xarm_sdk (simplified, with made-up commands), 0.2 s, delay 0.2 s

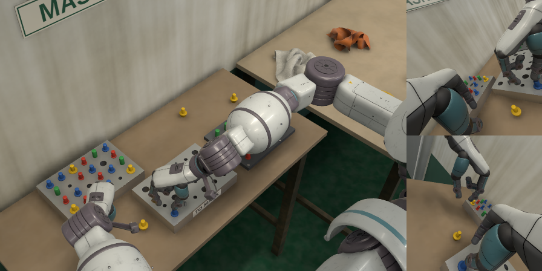R 607 410 911, 9 8 -99, 75 65 12, 13, tips 22 34 154, 23 80 155, 9 55 93. L 649 568 943, 20 -12 -97, -84 49 -23, 11, tips 21 -36 153, 23 -80 155, 9 -54 93. Base. Camera -91 840 2031, 54 -43 -72, -61 -79 1
right.set_servo_cartesian([607.2, 409.9, 910.7, 173.0, -0.2, 131.0])
right.set_gripper_position(93)
right.move_thumb(21.6, 33.8, 154.3)
right.move_index(23.3, 79.6, 155.1)
right.move_middle(8.6, 54.8, 92.6)
left.set_servo_cartesian([649.3, 567.6, 942.8, -166.5, 0.0, -120.2])
left.set_gripper_position(75)
left.move_thumb(21.2, -36.1, 153.0)
left.move_index(23.5, -79.6, 154.5)
left.move_middle(8.6, -54.4, 92.5)
base.move(0.0, 0.0, 0.0)

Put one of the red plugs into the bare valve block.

right.set_servo_cartesian([606.3, 406.9, 914.7, 172.6, -0.1, 131.1])
right.set_gripper_position(77)
right.move_thumb(21.6, 35.5, 153.3)
right.move_index(23.0, 79.0, 155.1)
right.move_middle(8.6, 54.8, 92.8)
left.set_servo_cartesian([648.4, 566.8, 944.3, -166.5, 0.1, -120.2])
left.set_gripper_position(76)
left.move_thumb(21.4, -35.9, 152.9)
left.move_index(23.3, -80.0, 154.4)
left.move_middle(8.1, -53.9, 92.6)
